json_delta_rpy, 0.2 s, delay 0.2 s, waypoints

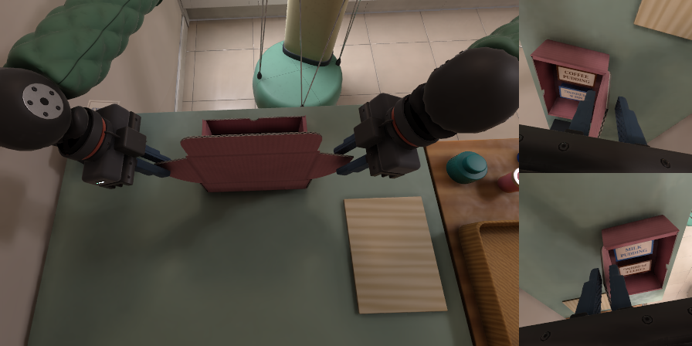R 962 2 181, -18 36 -91, -91 -42 1, 12. L 826 292 181, 17 -37 -91, 90 43 0, 28. Base. Camera 1041 234 624, -29 -15 -95, -40 92 -2

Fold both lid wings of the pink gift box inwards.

{"right": {"position": {"x": -2.8, "y": 5.9, "z": 0.3}, "rotation": {"roll": 0.1, "pitch": -0.1, "yaw": 0.1}, "grip": 0.00}, "left": {"position": {"x": 1.8, "y": -4.4, "z": -0.3}, "rotation": {"roll": 0.1, "pitch": -0.2, "yaw": 0.1}, "grip": 0.00}, "base": {"forward": 0.6, "left": -0.3, "turn_left": 0.0}}
